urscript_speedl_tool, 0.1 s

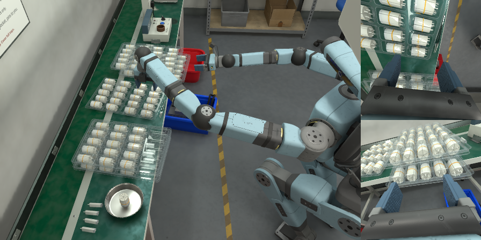R 85 1046 1436, -97 17 16, 16 0 99, 82. L -173 952 1132, 1 100 0, 97 -1 -25, 74. Camera 1119, -1 73 69, 100 1 0

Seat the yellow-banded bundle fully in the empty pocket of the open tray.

speedl(in_tool([-0.052, -0.006, 0.057, 0.00, 0.00, 0.00]), a=5) # right
rq_move(33) # right
speedl(in_tool([0.000, 0.000, 0.000, 0.00, 0.00, 0.00]), a=5) # left
rq_move(55) # left
